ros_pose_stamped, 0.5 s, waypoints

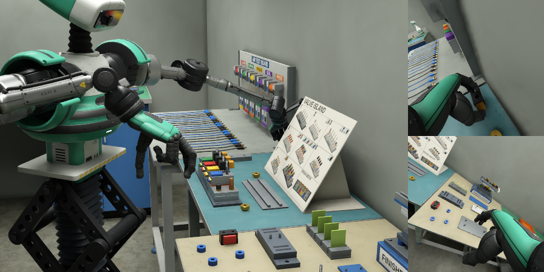R 399 -304 254, 1 -1 -100, 94 35 1, 82, tips 15 -2 124, 24 95 126, 7 95 125, -10 40 66, -21 39 59. L 476 722 44, 31 14 -94, 42 -91 0, 42, tips 15 -17 124, 24 -74 126, 7 -74 125, -10 -40 61, -21 -40 55. Base. Camera 819 -1207 582, -33 91 -25, 94 34 -2
right_pose: {position: {x: 0.3991, y: -0.3043, z: 0.2540}, orientation: {x: 0.570, y: 0.822, z: 0.000, w: 0.006}}
right_gripper: {position: 0.0824}
right_thumb: {thumb_x: 0.0152, thumb_y: -0.0022, thumb_z: 0.1245}
right_index: {index_x: 0.0238, index_y: 0.0952, index_z: 0.1257}
right_middle: {middle_x: 0.0066, middle_y: 0.0954, middle_z: 0.1251}
right_ring: {ring_x: -0.0098, ring_y: 0.0405, ring_z: 0.0661}
right_little: {little_x: -0.0212, little_y: 0.0387, little_z: 0.0595}
left_pose: {position: {x: 0.4761, y: 0.7224, z: 0.0435}, orientation: {x: -0.963, y: -0.210, z: -0.167, w: 0.037}}
left_gripper: {position: 0.0423}
left_thumb: {thumb_x: 0.0151, thumb_y: -0.0167, thumb_z: 0.1243}
left_index: {index_x: 0.0237, index_y: -0.0741, index_z: 0.1256}
left_middle: {middle_x: 0.0065, middle_y: -0.0738, middle_z: 0.1254}
left_ring: {ring_x: -0.0099, ring_y: -0.0400, ring_z: 0.0612}
left_little: {little_x: -0.0207, little_y: -0.0395, little_z: 0.0551}
base: {forward: 0.0000, left: 0.0000, turn_left: 0.000}

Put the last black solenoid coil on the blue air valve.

right_pose: {position: {x: 0.3986, y: -0.3046, z: 0.2541}, orientation: {x: 0.570, y: 0.822, z: 0.000, w: 0.006}}
right_gripper: {position: 0.0828}
right_thumb: {thumb_x: 0.0153, thumb_y: -0.0029, thumb_z: 0.1245}
right_index: {index_x: 0.0238, index_y: 0.0953, index_z: 0.1257}
right_middle: {middle_x: 0.0066, middle_y: 0.0952, middle_z: 0.1251}
right_little: {little_x: -0.0210, little_y: 0.0386, little_z: 0.0595}
left_pose: {position: {x: 0.4501, y: 0.6682, z: 0.0967}, orientation: {x: -0.984, y: 0.055, z: -0.171, w: -0.007}}
left_gripper: {position: 0.0276}
left_thumb: {thumb_x: 0.0178, thumb_y: -0.0457, thumb_z: 0.1171}
left_index: {index_x: 0.0225, index_y: -0.0609, index_z: 0.1226}
left_middle: {middle_x: 0.0060, middle_y: -0.0596, middle_z: 0.1210}
left_ring: {ring_x: -0.0098, ring_y: -0.0409, ring_z: 0.0573}
left_little: {little_x: -0.0209, little_y: -0.0400, little_z: 0.0529}
base: {forward: -0.0001, left: 0.0000, turn_left: 0.000}
